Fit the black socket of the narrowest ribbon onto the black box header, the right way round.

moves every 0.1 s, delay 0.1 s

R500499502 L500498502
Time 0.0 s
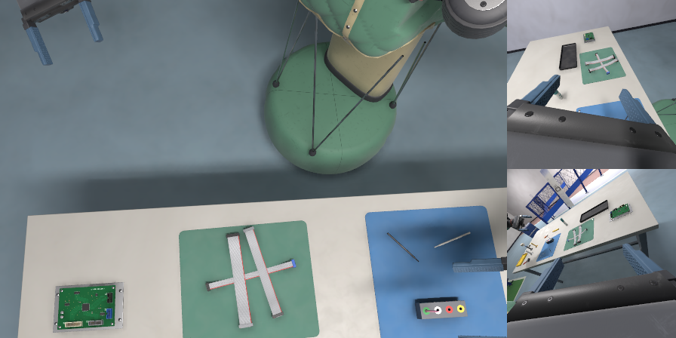C574 R415696363534539415408534478110e411745512 L583693247412548500518532593110e728655327

Le499504496
Le500512495
Le501518494
L500498501e501519494
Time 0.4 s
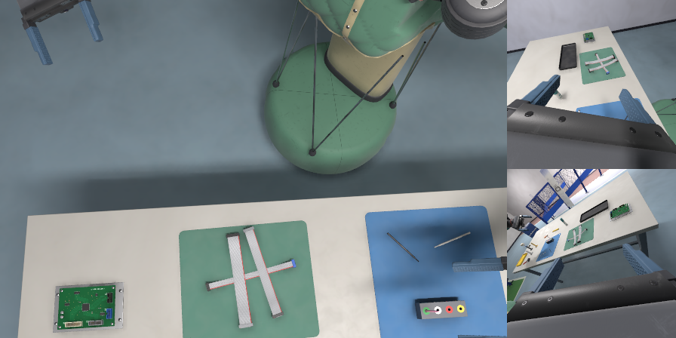C574 R415696363534539415408534478110e411745512 L583693247412548500517532593110e729659327

Le500519493
Le500518494
Le500518494
Le499517494
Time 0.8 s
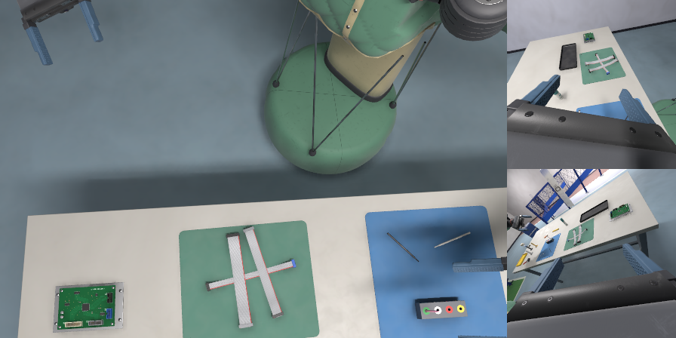C574 R415696363534539415408534478110e411745513 L583693247412548500517531593110e730667326

Le499516494
Le499518494
Le498519493
Le498516494
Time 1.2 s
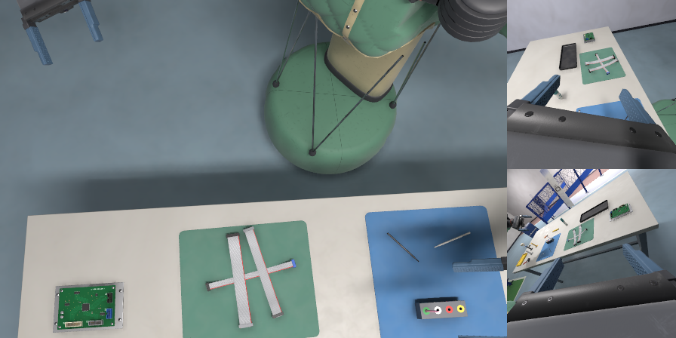C574 R415696363534539415408534478110e411745513 L583693247412548500518532593110e730674325

Le498516494
Le498517494
Le498517494
Le498516494
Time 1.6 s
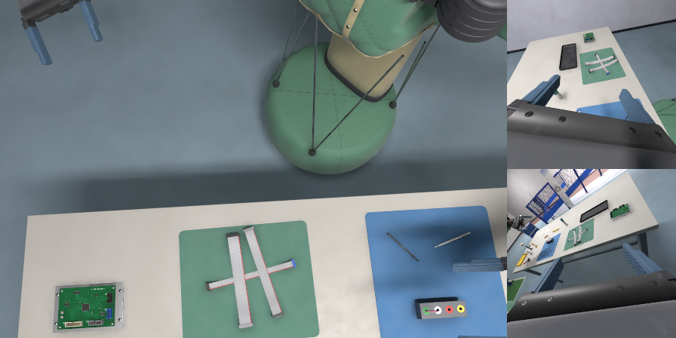C574 R415696363534539415408534478110e411745513 L583693247412548500518532593110e730682324

Re499501497 Le497516494
Le498516495
Le495516493
Le496516494
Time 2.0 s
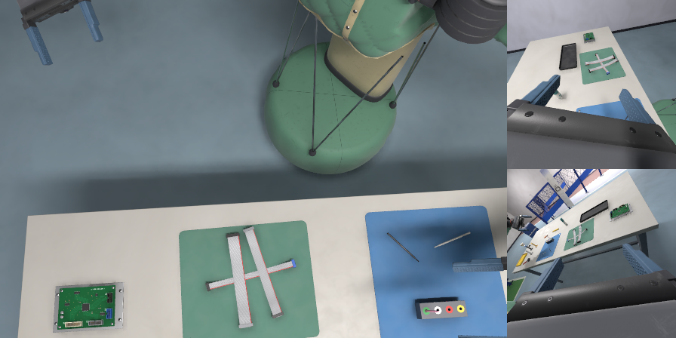C574 R415696363535539415408534478110e410746512 L583694247412548500517531593110e730689323

Le497514495
Le497516495
Le496515494
Le495512494
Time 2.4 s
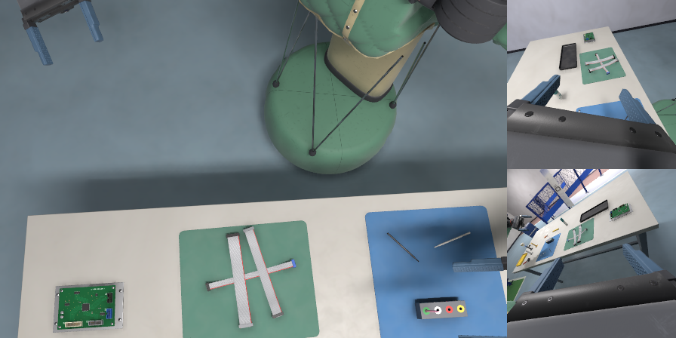C574 R415696363534539415408534478110e410746512 L583693247412548500517532593110e729696322

hold
hold
hold
hold
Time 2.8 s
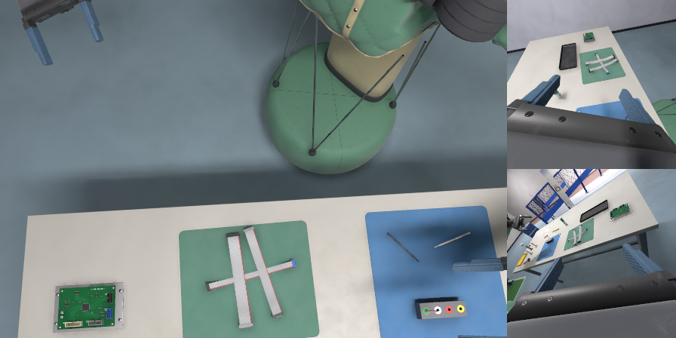C574 R415696363534539415408534478110e411745513 L583693247412548500518532593110e728698322

hold
L490502503501499500460
L479506504502497499460
L466511506503495499460
L457514507503494499460
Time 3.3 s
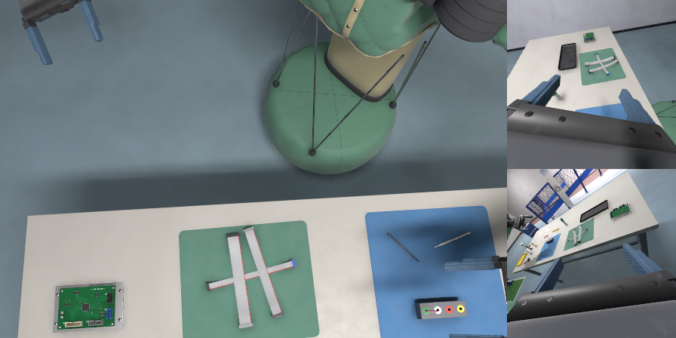C574 R415696363534539415408534478110e411745513 L574696248413548498514529595078e726694317

L453516508504494499462e480486467
L453517507504494499500e476488464
L454517507504494498500e475486463
L453517508504493498500e470487461
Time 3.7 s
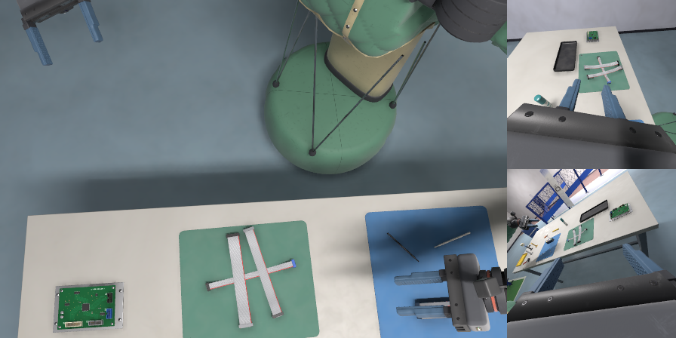C574 R415696363534539415408534478110e411745513 L557703250414550494507523597040e717688303

L452517508505493499500
L454516507504493499500
L454517507504494499500
L454518507504494499500
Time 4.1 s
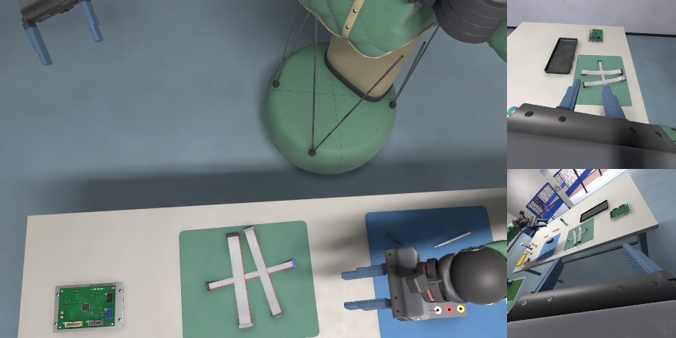C574 R415696363534539415408534478110e411745513 L534713253416553489497516599040e703685287

L455518506504493498500
L454519506504493498500
L454519505504493499500
L455520505505493499500e448498466
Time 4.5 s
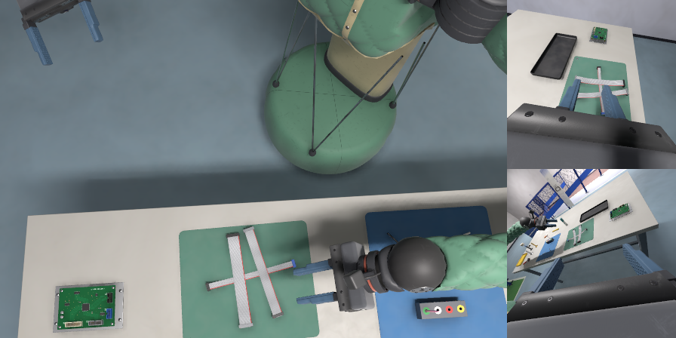C574 R415696363534539415408534478110e411745513 L516721255418555485489510599040e684684272

L456520505505494499500e447499469
L455521505504494499500e445502471
L457523504504493498500
L458522503504493498500
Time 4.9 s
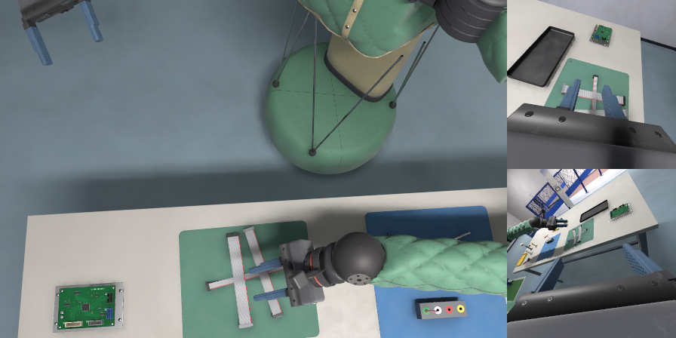C574 R415696363534539415408534478110e411745513 L494732256421559481479503598040e663685261

L463521502503496499500
L469521500501498500500
L479516499
L487512500500499500500
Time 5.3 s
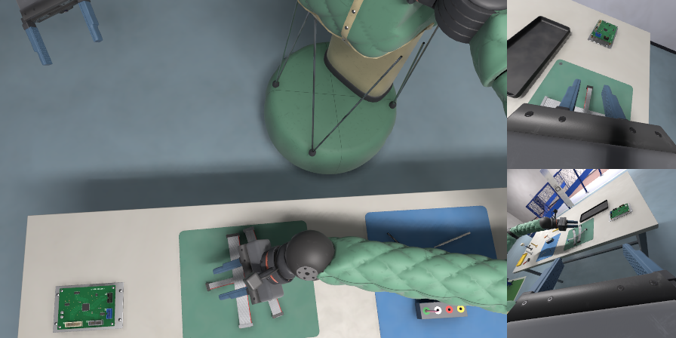C574 R414696363535539415408534478110e411745513 L480741256423560480475500597040e647689255

L494506500e488501496
hold
hold
hold
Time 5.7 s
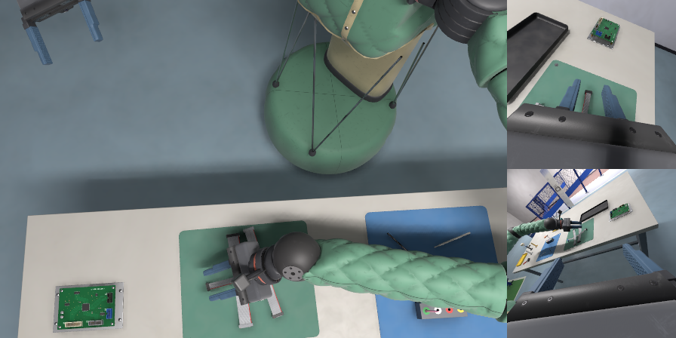C574 R415696363534539415408534478110e410745513 L478743256423560479474500597040e645689254

hold
hold
L501498500
L502497500
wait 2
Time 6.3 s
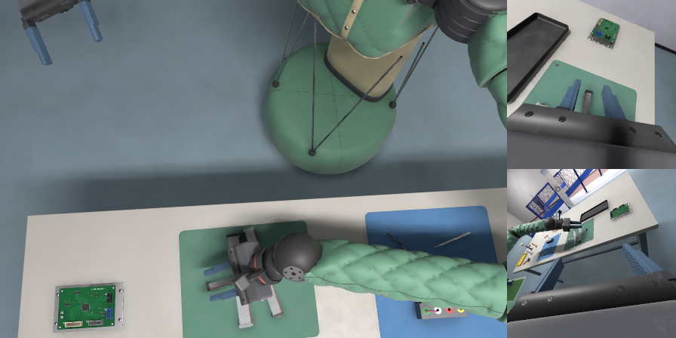C574 R415696363534539415408534478110e410745513 L479742256423560479474500597040e645689255

hold
L496507501
L492515500500501501500
L491520500
L493521499
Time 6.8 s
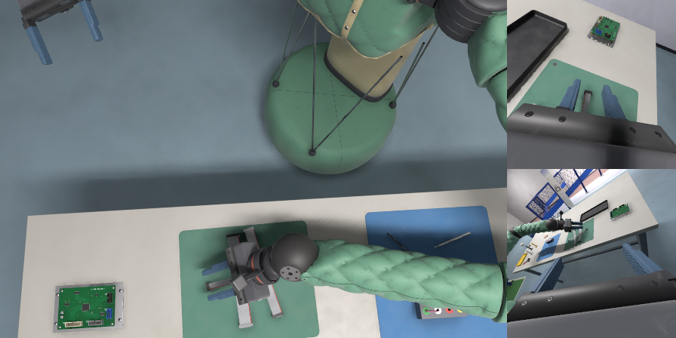C574 R414696363534539415408534478110e410745513 L476748255422560480475500597040e642692254

L497516500
L499509500
L501503500
hold
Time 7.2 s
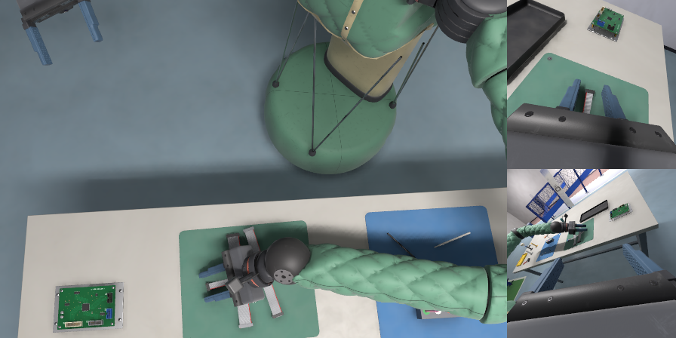C574 R415696363534539415408534478110e410745513 L475754255422559480475500597040e641695254

hold
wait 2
L500498501
hold
hold
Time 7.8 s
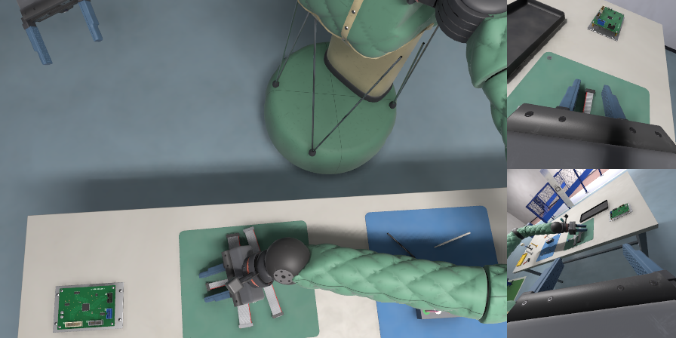C574 R415696363534539415408534478110e410745513 L474754255422559480475500597040e641695254

hold
L500498501500500500460
hold
L501499500
hold
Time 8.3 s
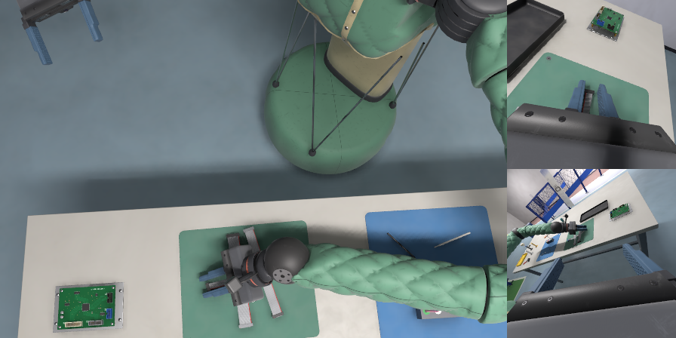C574 R415696363534539415408534478110e410745513 L474753255422560480475500597017e640695254

hold
hold
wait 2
L501487501e496490498
L502473501
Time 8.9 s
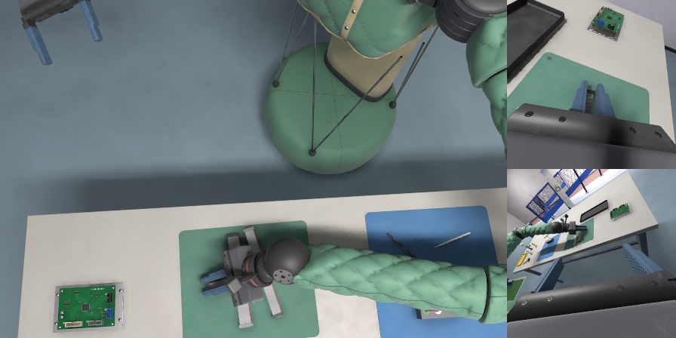C574 R415696363534539415408534478110e410745513 L475750255422559480475500597016e641693254

L503458502
L505448503
L506444503e504476500
Re501500496 L507444502e504475501
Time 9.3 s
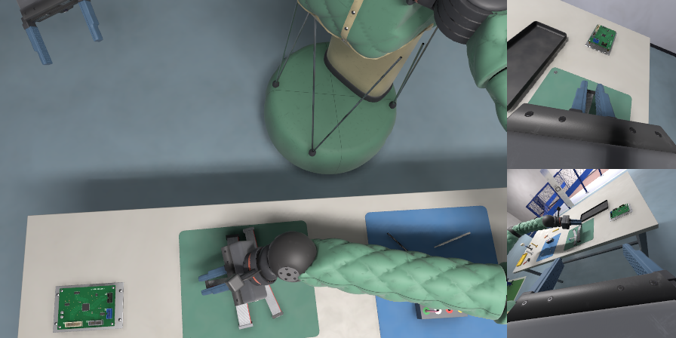C574 R415696363534539415408534478110e410745513 L476732256422559480475500597016e644685254

Re500501496 L508444503e504478501
L509446503
L507455502
L506468502
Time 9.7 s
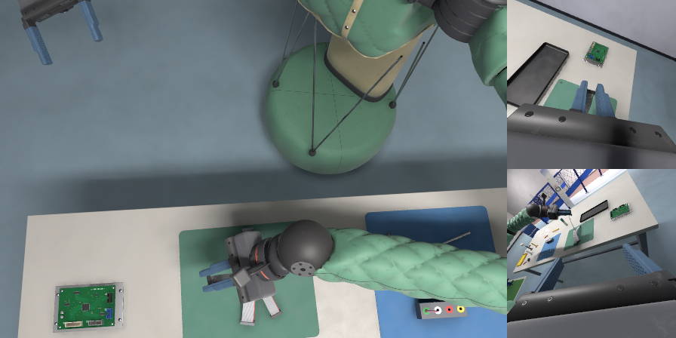C574 R415696363534539415408534478110e411745513 L479710257422560480475500597016e648677255

L504482501
hold
L500499501
hold
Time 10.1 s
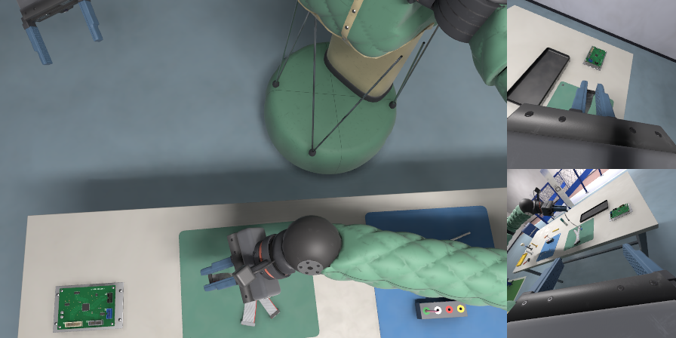C574 R415696363534539415408534478110e411745513 L480706257422560480475500597016e649676256

hold
hold
hold
hold
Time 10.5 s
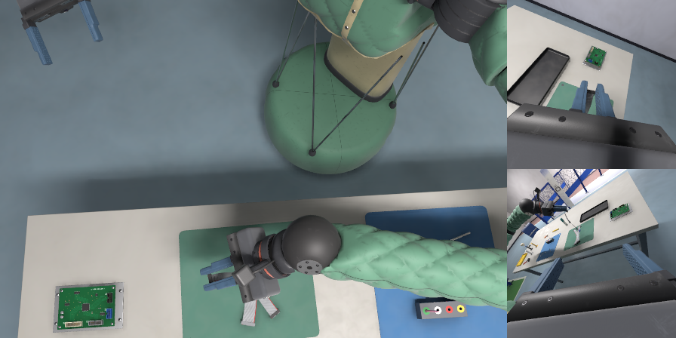C574 R415696363534539415408534478110e411745513 L480706257422560480475500597016e649676256

hold
hold
hold
hold
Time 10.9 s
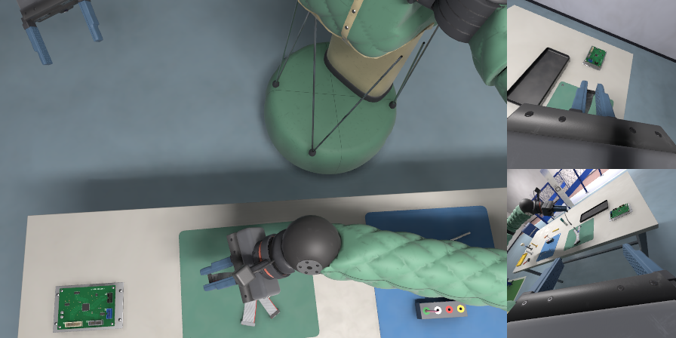C574 R415696363534539415408534478110e411745513 L480706257422560480475500597016e649676256

hold
hold
hold
hold
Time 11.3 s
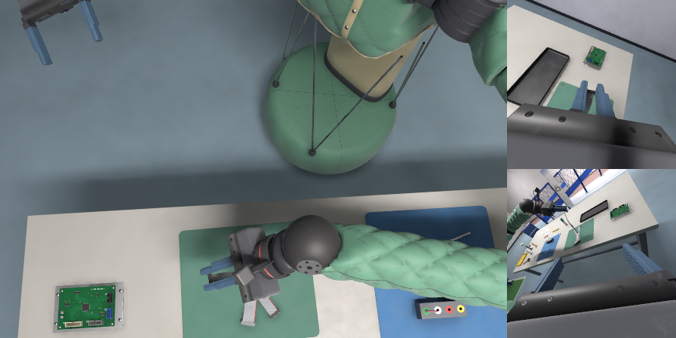C574 R415696363534539415408534478110e411745513 L480706257422560480475500597016e649676256

hold
hold
hold
hold
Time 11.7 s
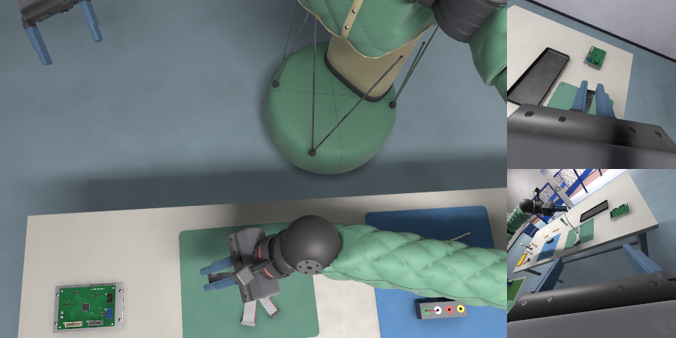C574 R415696363534539415408534478110e411745513 L480706257422560480475500597016e649676256

hold
hold
hold
hold
hold
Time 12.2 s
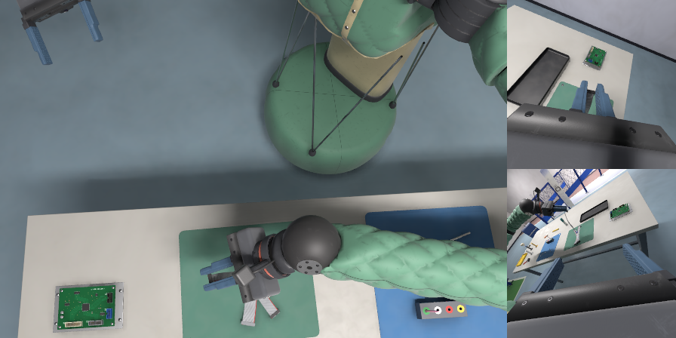C574 R415696363534539415408534478110e411745513 L480706257422560480475500597016e649676256

L490501499500501499500
L477505498500502499500e473499492
L464512497500504500500e461500490
Re500503495 L456518496500505501500e453503490
